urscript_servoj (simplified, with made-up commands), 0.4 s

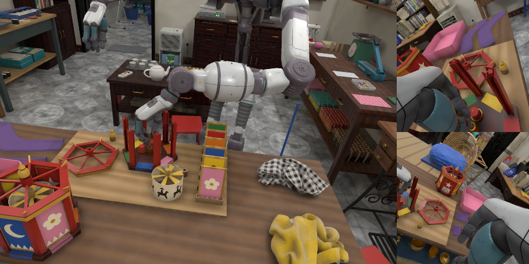R joints 67 84 -56 117 -108 58 -154, 602 -437 345, 0 0 -100, 98 18 0, 26, tips 22 35 153, 30 82 155, 6 81 154. L joints 67 21 -70 83 46 -58 21, 759 -76 109, -2 1 -100, -79 61 2, 0, tips 22 -48 153, 30 -65 154, 5 -70 154. Torso joints 550. Camera 1465 425 694, -77 -33 -54, -44 89 8
right: servoj([1.1712, 1.4616, -0.9744, 2.0415, -1.8886, 1.0044, -2.6867])
right: rq_move(199)
right: set_thumb([0.022, 0.035, 0.153])
right: set_index([0.030, 0.082, 0.155])
right: set_middle([0.006, 0.081, 0.154])
left: servoj([1.1753, 0.3717, -1.2167, 1.4435, 0.8075, -1.0127, 0.3626])
left: rq_move(255)
left: set_thumb([0.022, -0.048, 0.153])
left: set_index([0.030, -0.065, 0.154])
left: set_middle([0.005, -0.070, 0.154])
set_torso([0.550])

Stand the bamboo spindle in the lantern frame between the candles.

left: servoj([1.1758, 0.3736, -1.2162, 1.4460, 0.8078, -1.0151, 0.3631])
left: rq_move(247)
left: set_thumb([0.022, -0.045, 0.153])
left: set_index([0.030, -0.068, 0.154])
left: set_middle([0.005, -0.072, 0.155])
